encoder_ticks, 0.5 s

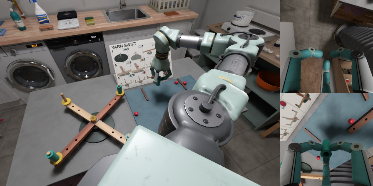R joints 96 106 -103 106 -125 101 -6, 246 -604 143, 0 0 -100, -91 42 0, 21, tips 0 -19 132, 16 9 132, -16 9 131. L joints 119 65 -105 123 -111 114 -69, 381 318 295, 0 0 -100, 3 -100 0, 22, tips 0 19 133, 17 -10 133, -16 -9 133. Torso joints 451. Base. Head -61 47. Camera 62 -71 637, 33 -59 -73, -87 -49 0
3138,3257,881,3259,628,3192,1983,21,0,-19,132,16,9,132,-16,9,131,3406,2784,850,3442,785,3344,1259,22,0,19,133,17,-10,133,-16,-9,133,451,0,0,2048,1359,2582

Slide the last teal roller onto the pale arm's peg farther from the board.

3130,3048,936,3284,635,3251,2186,6,0,-16,130,10,6,128,-10,6,128,3406,2785,851,3444,785,3344,1260,22,0,19,133,17,-9,133,-16,-10,133,451,0,0,2048,1359,2582
